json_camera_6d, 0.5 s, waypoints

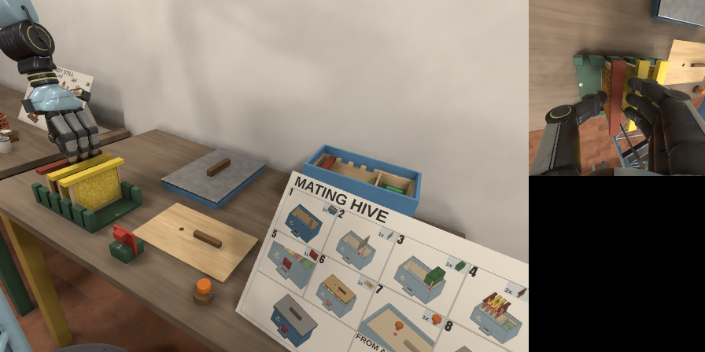R -513 -65 767, 20 92 33, 87 -1 -49, 31, tips 0 -28 176, 30 26 178, 0 26 178, -30 26 178. Base. Camera 514, 11 -87 -49
{"arm": {"position": [-0.513, -0.065, 0.767], "rotation": [0.449, -0.388, 0.805, 0.871, -0.010, -0.491], "gripper": 0.031, "thumb": [0.000, -0.028, 0.176], "index": [0.030, 0.026, 0.178], "middle": [0.000, 0.026, 0.178], "ring": [-0.030, 0.026, 0.178]}, "base": [0.000, 0.000, 0.000]}

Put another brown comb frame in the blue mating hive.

{"arm": {"position": [-0.512, -0.057, 0.770], "rotation": [0.449, -0.388, 0.805, 0.872, -0.009, -0.490], "gripper": 0.031, "thumb": [0.000, -0.028, 0.176], "index": [0.030, 0.026, 0.178], "middle": [0.000, 0.026, 0.178], "ring": [-0.030, 0.026, 0.178]}, "base": [0.000, 0.000, 0.000]}
